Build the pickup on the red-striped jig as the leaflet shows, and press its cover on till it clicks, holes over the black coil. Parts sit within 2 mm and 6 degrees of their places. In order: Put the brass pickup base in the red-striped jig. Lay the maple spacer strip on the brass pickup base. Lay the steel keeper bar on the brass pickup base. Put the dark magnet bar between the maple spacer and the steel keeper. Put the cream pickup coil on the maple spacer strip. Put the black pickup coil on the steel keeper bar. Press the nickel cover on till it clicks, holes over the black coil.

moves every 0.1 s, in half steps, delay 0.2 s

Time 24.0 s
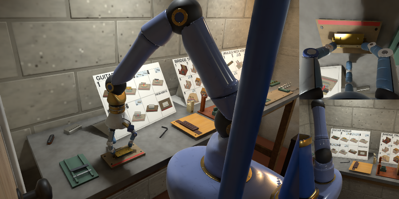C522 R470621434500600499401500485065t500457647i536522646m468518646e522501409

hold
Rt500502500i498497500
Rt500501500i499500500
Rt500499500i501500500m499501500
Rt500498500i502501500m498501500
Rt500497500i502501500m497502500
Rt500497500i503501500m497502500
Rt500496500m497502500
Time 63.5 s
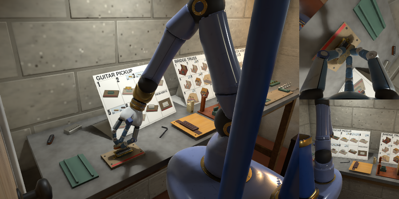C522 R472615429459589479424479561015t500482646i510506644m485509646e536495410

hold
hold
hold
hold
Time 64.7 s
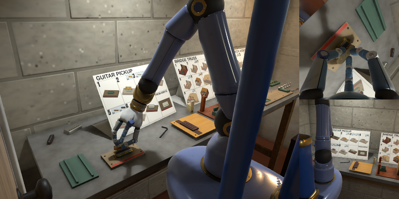C522 R472616429458589480421476556015t500482646i510506644m484509646e536495411

R499504498
hold
R500502500
R500502500
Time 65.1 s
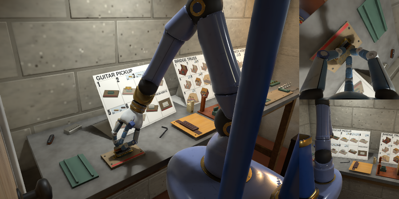C522 R472617429459589480421475555015t500482646i510506644m484508646e535495411

R500502500
R500502500
R500502500
R501502502
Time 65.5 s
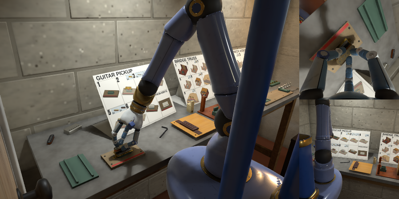C522 R472618429458589480421475556015t500482646i510506644m484508646e535495412

R501502502
R500502500
R500502500
Rm504497498
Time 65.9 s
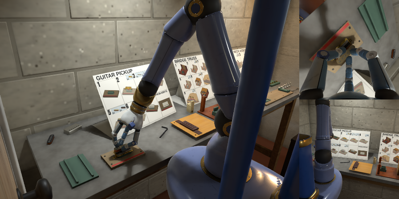C522 R472618429458589480421475555015t500482646i510506644m484508646e534496412

hold
hold
hold
hold
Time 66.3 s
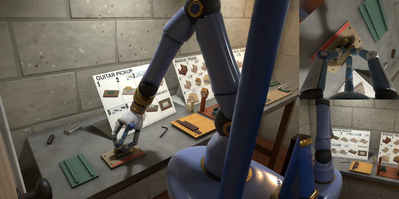C522 R472618429458589480421475555015t500483646i510506644m485509646e534496412

Rt500502499m502498499
Rt500501500m500499500
Rt500499500i501501500m499500500
Rt500498500i502501500m499501500
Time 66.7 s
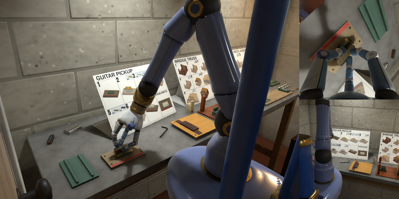C522 R472618429458589480421475556015t500482646i510506644m484509646e534496412

Rt500497500i503502500m498501500
Rt500497500i503502500m498501500
Rt500495500i507504501m496502500
Ri507504502
Rt500496501i506503502
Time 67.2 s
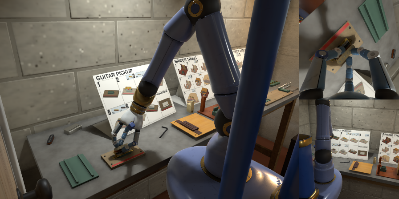C522 R472618429458589480421475556021t500480646i512507644m482511647e534496412

Rt500496501
Ri502501501
Rt500496502
hold
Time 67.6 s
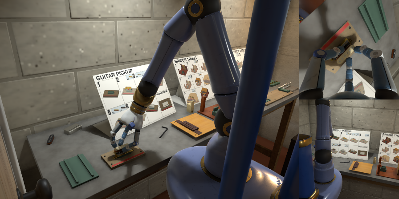C522 R472618429459589480421476556031t500477646i520512646m479512647e534496412

Rt500496502
Ri501500500
R499498498t500495501
R499486498
R502468499
R500446500t500501500
R500440500t500503500
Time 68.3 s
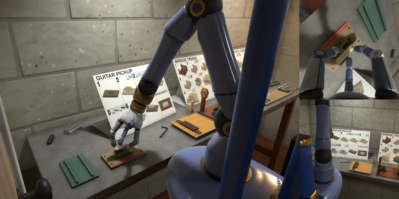C522 R472616429459589480421475556034t500473647i521512647m479512647e535495411

R500452500t500503499
R498470501
hold
hold
